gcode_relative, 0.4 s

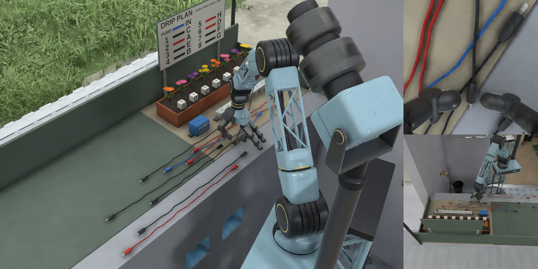R 495 -459 934, -1 10 -100, -99 -15 0, 23, tips 0 -24 158, 30 125 157, 0 22 160, -30 124 157. Camera -88 957 2276, 36 -67 -65, -88 -47 0

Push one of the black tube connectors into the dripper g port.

G91 G1 X0.5 Y-0.5 Z-15.7 A0.2 B0.1 C-0.4 S22.9
